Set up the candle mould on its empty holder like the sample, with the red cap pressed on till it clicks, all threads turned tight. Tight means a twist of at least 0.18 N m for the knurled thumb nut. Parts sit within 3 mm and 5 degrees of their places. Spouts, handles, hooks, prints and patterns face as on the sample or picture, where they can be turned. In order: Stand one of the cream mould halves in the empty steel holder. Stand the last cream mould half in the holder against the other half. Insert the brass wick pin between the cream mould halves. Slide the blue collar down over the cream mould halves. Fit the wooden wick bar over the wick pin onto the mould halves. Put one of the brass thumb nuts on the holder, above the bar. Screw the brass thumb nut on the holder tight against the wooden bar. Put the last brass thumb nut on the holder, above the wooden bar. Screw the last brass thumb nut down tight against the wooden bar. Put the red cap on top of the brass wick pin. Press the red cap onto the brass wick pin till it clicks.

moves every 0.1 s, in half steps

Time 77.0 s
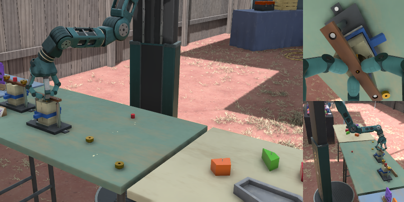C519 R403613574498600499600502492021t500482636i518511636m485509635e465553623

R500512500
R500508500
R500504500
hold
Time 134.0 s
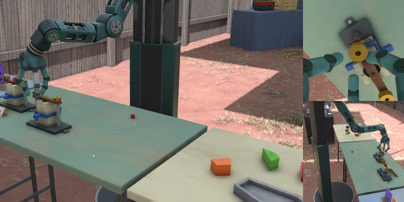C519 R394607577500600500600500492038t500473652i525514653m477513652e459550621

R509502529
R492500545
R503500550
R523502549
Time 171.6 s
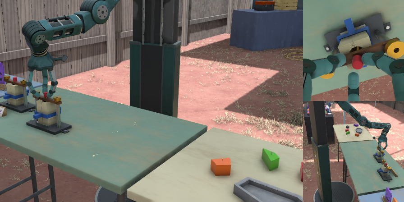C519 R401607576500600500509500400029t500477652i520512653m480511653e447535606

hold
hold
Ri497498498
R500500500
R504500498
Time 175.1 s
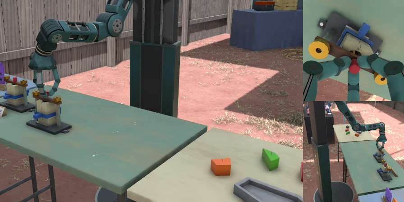C519 R404607576504600498582496443011t500487652i513508652m489506652e460548616

R501500497
R502500499502500504500
hold
hold
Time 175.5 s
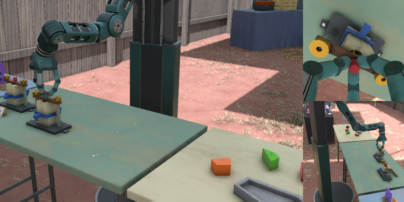C519 R404607575501600500582499443011t500487652i513508652m489506652e460548616

hold
R500500500501500502500
hold
hold
R501502502
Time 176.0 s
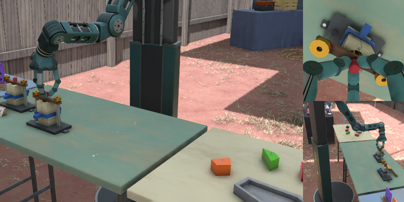C519 R404607575500600500582500443011t500487652i513508652m489506652e461548616

R501504502
hold
R500502500
Ri486492492m512494494
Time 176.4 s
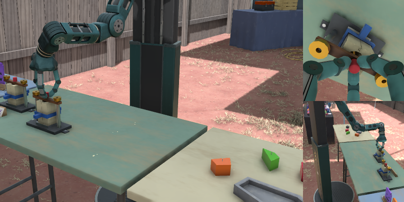C519 R404608576500600500582500443011t500487652i513508652m489506652e461548616

hold
hold
R500500500
Rt500506498i491494495m509496496
R500502500m509496496
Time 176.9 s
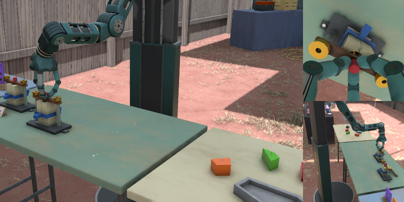C519 R404608575500600500582500443012t500486652i513507652m488507652e461548616

Rt500506497m509496496
R500504500m509496495
hold
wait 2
Rt500503499i495497498m505498498
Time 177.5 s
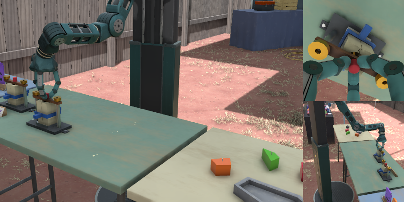C519 R404608575500600500582500443013t500486652i514508652m488507653e461548616

Rt500501500i499500500m500500501
Rt500499500i501500500m499500500
Rt500498500i501501500m499501500
Rt500498499i502501499m498501499
Rt500497500i502501500m498501500
Rt500493500i505503500m494503500
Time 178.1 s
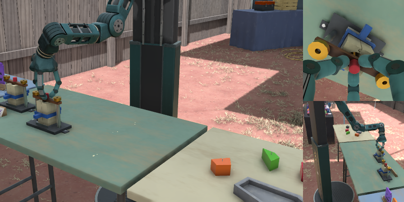C519 R404608575500600500582500443018t500483652i516509652m485508652e461548616

Ri504502500
Rt500494501
Rt500496500
hold
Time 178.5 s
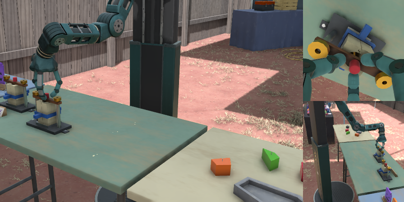C519 R404608575500600500582500443029t500477652i519511652m481511653e461548616

Rt500498500
Rt500501501
hold
Rt500502501
R502490499t500494500i506503500m494503500
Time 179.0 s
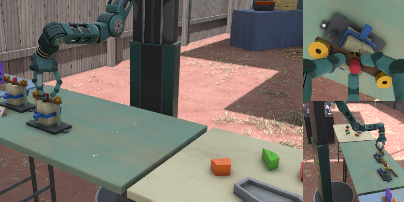C519 R404608576500600500582500443029t500477653i519511652m481511653e461548616

R502472499t500486499i511506500m489506500
R507448505497500504500t500482499i515509500m485509500
R520428517493500508500t500486500i514508501m486508500
R541426535489500513500i509505500
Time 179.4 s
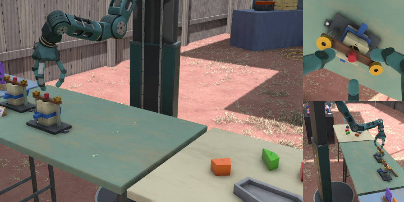C519 R406597577496600497582502443065t500458653i535520653m465520653e463551618

R562440554487500514500t500497500
R566460558484498517500i502501500
R557476549480498522500
R542486537477500525500
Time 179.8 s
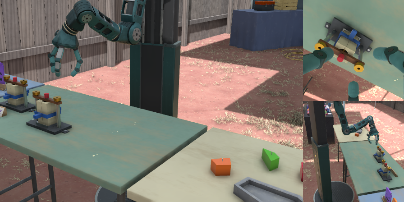C519 R418589588482597484582506443070t500457652i537522653m463522653e477559633

R532492526476502528500
R524494521476500528500
R520496517477500525500
R514496513484500517500
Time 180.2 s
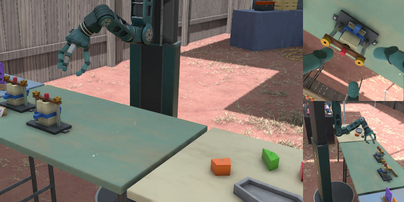C519 R422587591464588469580512441070t500457652i537522653m463522653e490562650

R507498505493500508500
hold
R499502498500500500500
hold
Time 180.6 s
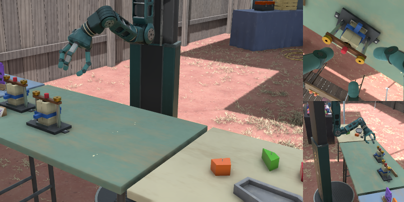C519 R423587592462587467580512441070t500457652i537522653m463522653e492562653

hold
hold
hold
hold
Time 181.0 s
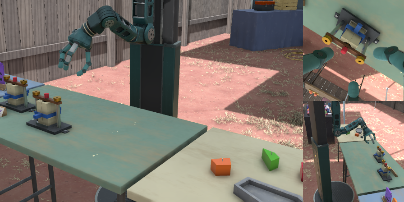C519 R423587592462587467580512441070t500457652i537522653m463522653e492562653

hold
hold
hold
hold
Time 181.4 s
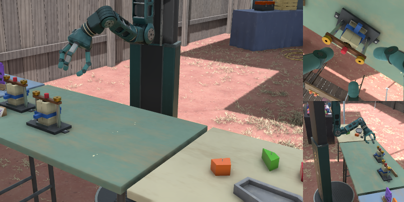C519 R423587592462587467580512441070t500457652i537522653m463522653e492562653

hold
hold
hold
hold
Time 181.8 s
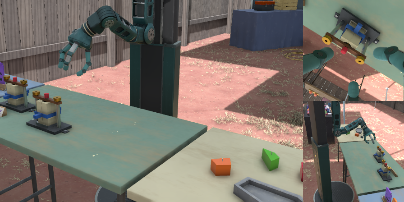C519 R423587592462587467580512441070t500457652i537522653m463522653e492562653

done
